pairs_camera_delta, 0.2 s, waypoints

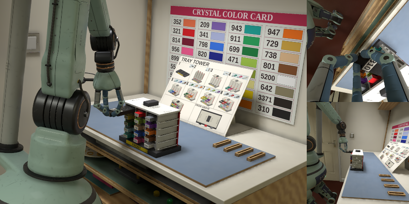R -152 36 1299, 3 94 33, 69 -26 67, 14, tips 0 -9 141, 17 5 145, -17 6 145. Base. Camera 527, 5 -96 -26

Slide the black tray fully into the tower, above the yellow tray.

position x=+2 y=-1 z=+3 rotation rx=+0.0 ry=+1.0 rz=+0.3 grip=-14 thumb thumb_x=+0 thumb_y=+7 thumb_z=-4 index index_x=-28 index_y=-7 index_z=-16 middle middle_x=+27 middle_y=-7 middle_z=-16 | base forward=+0 left=+0 turn_left=+0.0
